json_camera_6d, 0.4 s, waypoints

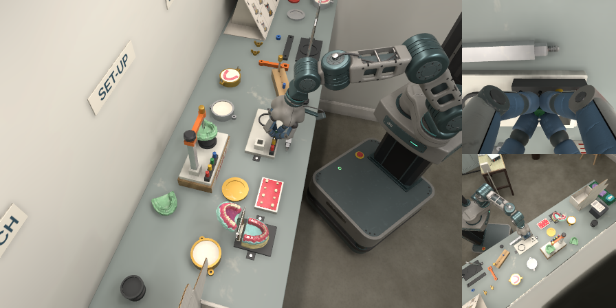R 150 -74 1125, -20 52 83, -86 32 -40, 7, tips 0 -12 158, 13 0 158, 0 14 157, -13 0 157. Base. Camera 947, 0 -58 -82
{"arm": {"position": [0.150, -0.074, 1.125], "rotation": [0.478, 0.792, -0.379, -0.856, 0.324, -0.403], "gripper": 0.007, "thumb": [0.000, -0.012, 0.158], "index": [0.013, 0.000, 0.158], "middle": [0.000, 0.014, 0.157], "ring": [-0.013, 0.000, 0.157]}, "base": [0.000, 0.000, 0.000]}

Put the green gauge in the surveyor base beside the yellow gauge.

{"arm": {"position": [0.150, -0.068, 1.133], "rotation": [0.479, 0.792, -0.379, -0.856, 0.325, -0.403], "gripper": 0.000, "thumb": [0.000, -0.004, 0.154], "index": [0.001, 0.000, 0.152], "middle": [0.000, 0.004, 0.152], "ring": [-0.002, 0.000, 0.152]}, "base": [0.000, 0.000, 0.000]}
